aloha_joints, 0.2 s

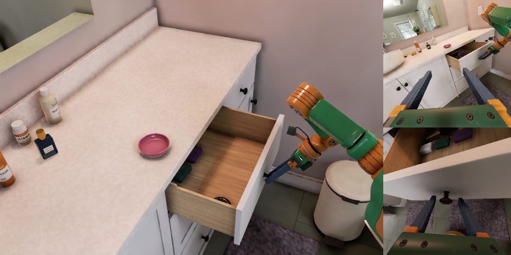R joints 128 44 111 135 113 81 -137, 224 -396 59, 68 -13 -72, -58 -69 -43, 56. L joints 27 31 22 134 -79 89 -22, 332 86 296, 40 -89 -21, -91 -36 -18, 80. Torso joints 649. Camera 623 289 918, -16 -75 -64, -97 24 -4
[0.464, 0.549, 0.391, 2.340, -1.371, 1.548, -0.381, 1.00, 2.231, 0.775, 1.939, 2.362, 1.967, 1.415, -2.393, 0.70, 0.649]

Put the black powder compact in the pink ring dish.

[0.464, 0.550, 0.392, 2.340, -1.371, 1.549, -0.382, 1.00, 2.234, 0.765, 1.914, 2.368, 1.949, 1.428, -2.382, 0.70, 0.649]
